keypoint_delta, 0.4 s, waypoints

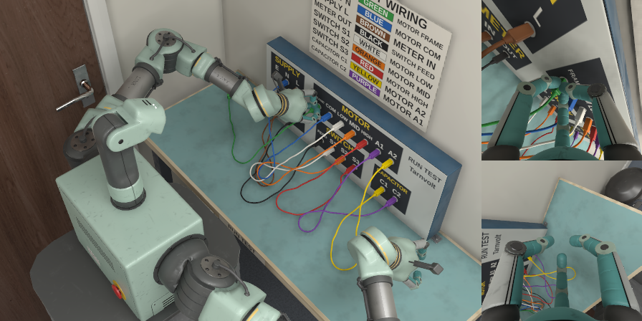R 346 1211 763, 54 76 36, -64 64 -43, 29, tips 0 -23 146, 20 12 146, -20 11 146. L 165 1218 1280, 65 56 51, 44 -83 35, 2, tips 0 3 140, 12 -3 145, -11 -3 144. Base. Camera 1411, -2 75 67, 100 3 0

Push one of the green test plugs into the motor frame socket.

R502501501497503498502497502t500500500i500500500m501500500 L484494491505491504497506498t500506500i505497500m496497500 B500500500
